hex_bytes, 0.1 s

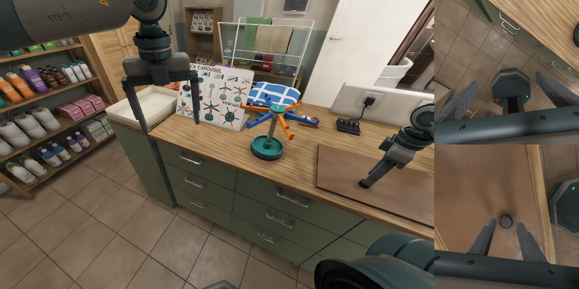R 553 480 348, 0 100 0, -77 0 -64, 48. L -125 255 368, 0 100 0, 96 0 30, 128. Base. Camera 540, 0 67 74, 100 0 0

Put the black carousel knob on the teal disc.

8037FC835800800800A05800800800800800800000800800800
